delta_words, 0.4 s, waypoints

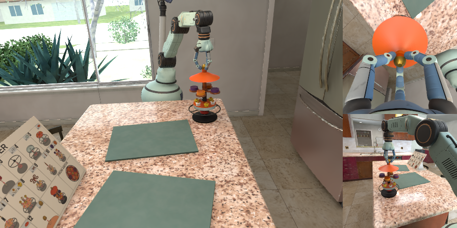R 159 363 1372, 0 100 0, -46 0 89, 22, tips 0 -18 146, 16 10 146, -17 10 146. Base. Camera 1590, -3 42 91, 100 6 0

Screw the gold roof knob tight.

R right 0 ccw 5 open 8t500495500i504502500m495502500 B500500500
